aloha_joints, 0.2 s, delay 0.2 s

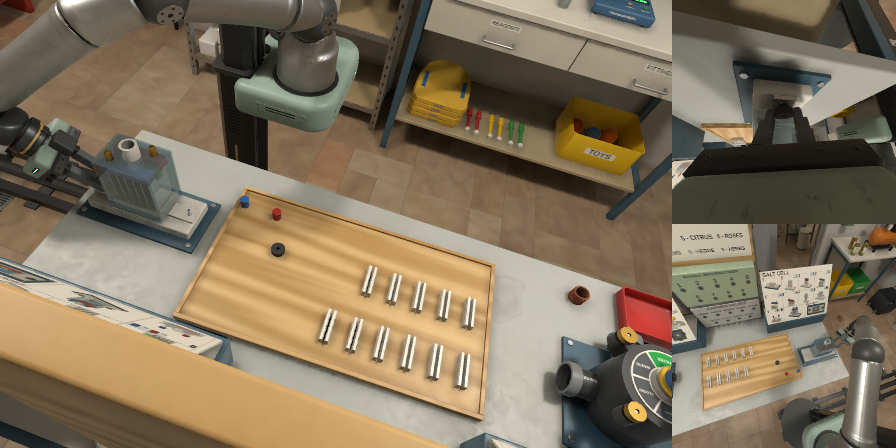R joints 113 62 -30 70 42 98 12, -226 -456 57, 65 21 -73, -31 95 0, 27. Torso joints 576. Base. Camera 296 -895 757, -7 59 -81, 95 28 13
[1.975, 1.082, -0.517, 1.221, 0.731, 1.709, 0.213, 0.24, 0.576, 0.000, 0.000, 0.000]

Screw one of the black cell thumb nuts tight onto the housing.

[1.976, 0.914, -0.568, 1.638, 1.139, 1.406, 0.506, 0.00, 0.575, 0.000, 0.000, 0.000]
